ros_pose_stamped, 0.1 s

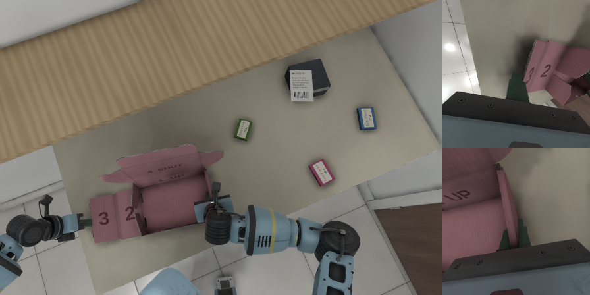R 468 -126 28, 50 3 -87, 4 -100 0, 9. L 451 263 27, 2 -50 -87, 4 -87 50, 0. Base. Camera 365 -133 1069, 24 -5 -97, -18 -98 1
right_pose: {position: {x: 0.4675, y: -0.1262, z: 0.0282}, orientation: {x: -0.966, y: -0.020, z: -0.259, w: 0.008}}
right_gripper: {position: 0.0087}
left_pose: {position: {x: 0.4512, y: 0.2629, z: 0.0268}, orientation: {x: 0.966, y: 0.020, z: 0.004, w: 0.258}}
left_gripper: {position: 0.0000}
base: {forward: 0.0000, left: 0.0000, turn_left: 0.000}

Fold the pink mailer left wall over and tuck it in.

right_pose: {position: {x: 0.4690, y: -0.1271, z: 0.0229}, orientation: {x: -0.963, y: -0.021, z: -0.269, w: 0.011}}
right_gripper: {position: 0.0000}
left_pose: {position: {x: 0.4523, y: 0.2465, z: 0.0428}, orientation: {x: 0.966, y: 0.019, z: 0.001, w: 0.259}}
